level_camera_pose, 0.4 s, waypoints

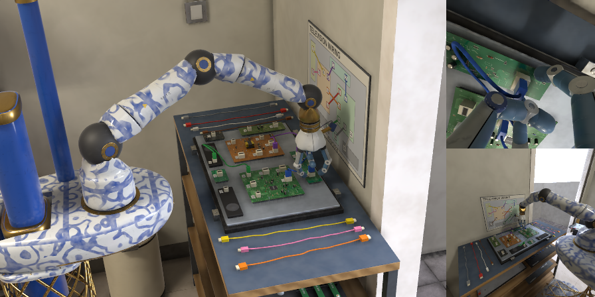R 205 999 1624, 4 100 6, 9 5 -99, 40, tips 0 28 103, 25 12 147, -25 13 148. Base. Camera 1053, -3 49 87, 100 6 0
R551750656504600506509505401040t500500500i500500500m500500500 B500500500

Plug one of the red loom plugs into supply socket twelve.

R551749656504600506509505401040i500501499m500501499
